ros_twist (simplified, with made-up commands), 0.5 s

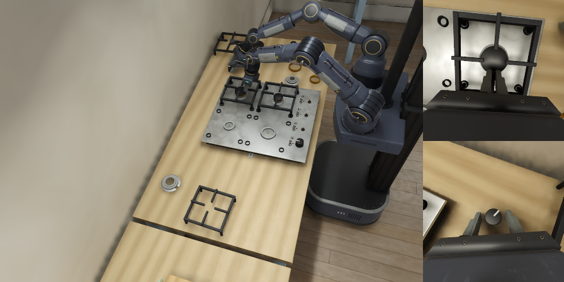R 774 -135 843, 52 32 -80, 52 -85 0, 52. L 616 80 919, 22 1 -98, 2 -100 0, 8. Base. Camera 201 1274 2180, 30 -53 -80, -93 -35 -12

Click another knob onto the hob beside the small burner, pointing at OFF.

right_twist: {linear: {x: 0.001, y: 0.001, z: -0.005}, angular: {x: 0.00, y: 0.00, z: 0.00}}
right_gripper: {position: 0.020}
left_twist: {linear: {x: 0.002, y: 0.000, z: -0.007}, angular: {x: -0.01, y: 0.02, z: 0.00}}
left_gripper: {position: 0.026}
cmd_vel: {linear: {x: 0.000, y: 0.000}, angular: {z: 0.000}}
